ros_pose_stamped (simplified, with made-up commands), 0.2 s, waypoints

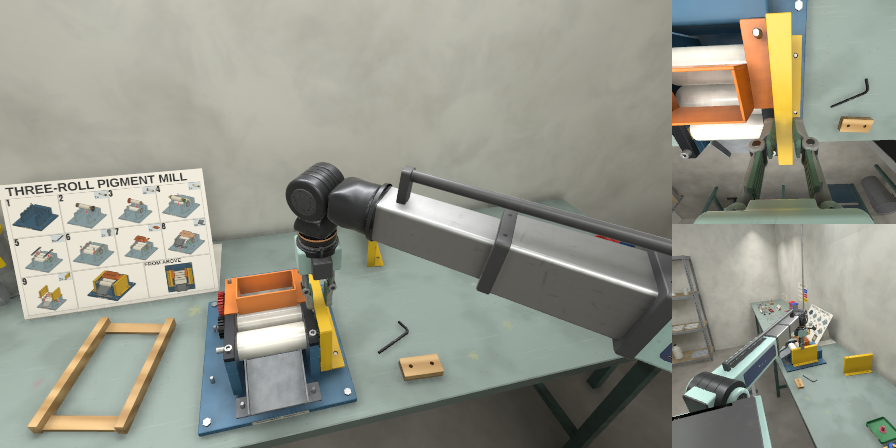R 592 -469 156, 0 0 -100, -100 -1 0, 22. Base. Camera 666 -21 648, -19 -79 -58, -98 22 1
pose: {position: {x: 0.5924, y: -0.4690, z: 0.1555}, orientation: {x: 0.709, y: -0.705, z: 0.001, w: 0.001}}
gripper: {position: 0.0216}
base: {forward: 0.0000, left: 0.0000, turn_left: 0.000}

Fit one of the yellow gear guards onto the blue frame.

pose: {position: {x: 0.5924, y: -0.4691, z: 0.1496}, orientation: {x: 0.709, y: -0.705, z: 0.002, w: 0.001}}
gripper: {position: 0.0160}
base: {forward: 0.0001, left: 0.0000, turn_left: 0.000}
